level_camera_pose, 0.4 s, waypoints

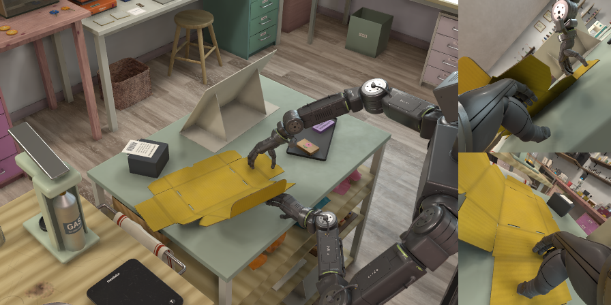R 138 1210 1437, -2 99 -14, -100 -2 -2, 62, tips 12 3 104, 18 75 105, 3 81 106, -10 76 102, -23 78 91. L 174 1187 1196, -53 72 45, 50 69 -52, 49, tips 13 -9 104, 18 -70 105, 3 -71 105, -10 -71 102, -23 -73 92. Base. Camera 2027, 1 62 78, 100 -1 0
R534803609498599486400498498062t500500500i500500500m500500500r500500500l500500500 L543797549447572545550569448049t500500500i500500500m500500500r500500500l500500500 B500500500

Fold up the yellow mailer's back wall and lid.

R543804602500599486400500498059m501494500 L550794540455569556542572444050l500501500
